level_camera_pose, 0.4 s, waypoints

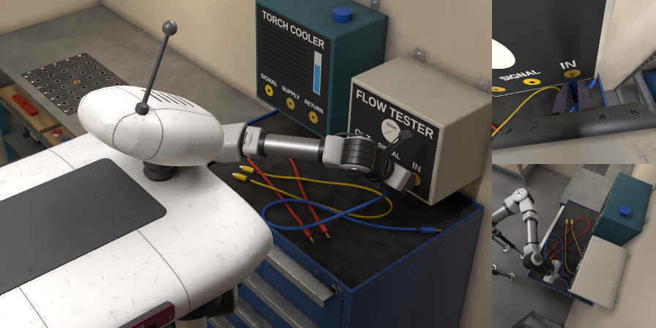R 344 1035 1359, 58 67 46, 63 -1 -78, 14. Base. Camera 2143, -1 58 81, 100 2 0
R586759590558567546563499422014 B500500500

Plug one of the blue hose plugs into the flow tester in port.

R589759592558567547563499422000
